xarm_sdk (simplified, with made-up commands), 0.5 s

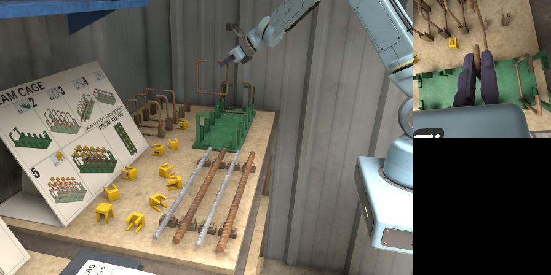R 636 -330 236, 81 -2 -58, -1 -100 2, 8. Base. Camera 376 880 468, 24 -89 -39, -97 -26 0
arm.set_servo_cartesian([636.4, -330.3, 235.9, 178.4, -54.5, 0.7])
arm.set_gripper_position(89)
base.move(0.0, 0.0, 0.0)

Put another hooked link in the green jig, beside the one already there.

arm.set_servo_cartesian([556.9, -334.9, 207.4, 180.3, -54.7, -0.9])
arm.set_gripper_position(6)
